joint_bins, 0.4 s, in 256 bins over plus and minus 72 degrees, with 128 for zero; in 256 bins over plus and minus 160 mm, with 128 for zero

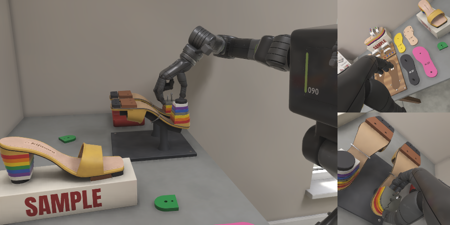R joints 119 89 -103 137 66 -75 58, 390 -335 131, 0 0 -100, 99 -12 0, 43, tips 15 17 124, 24 75 125, 7 74 125, -10 40 64, -21 39 57. L joints 121 71 -59 133 100 -107 63, 325 264 316, 0 0 -100, -100 0 0, 96, tips 15 12 123, 21 -106 124, 4 -106 125, -13 -107 122, -28 -104 102. Torso joints 213. Base. Camera 708 534 343, -32 -91 -27, -94 33 1

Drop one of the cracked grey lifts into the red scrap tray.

135 125 138 124 142 118 123 75 128 128 128 128 127 128 128 128 128 128 128 125 128 129 126 128 128 128 128 128 128 128 255 128 128 128 128 128 128 128 128 128 128 128 128 128 128 128 128 128 128 128
